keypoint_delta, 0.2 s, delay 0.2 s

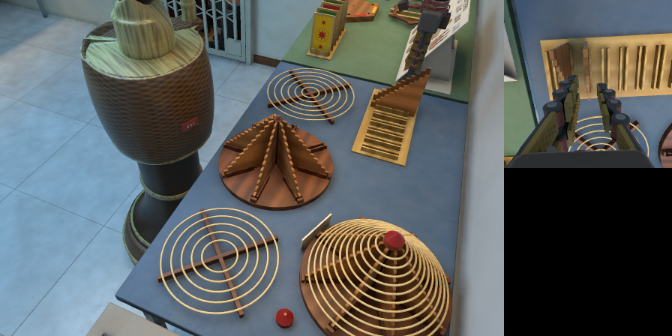R 488 634 1016, -1 100 0, -41 -1 -91, 24. Base. Camera 825, 0 73 68, 100 0 0

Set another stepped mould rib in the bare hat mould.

R501508500502501501503501501 B500500500
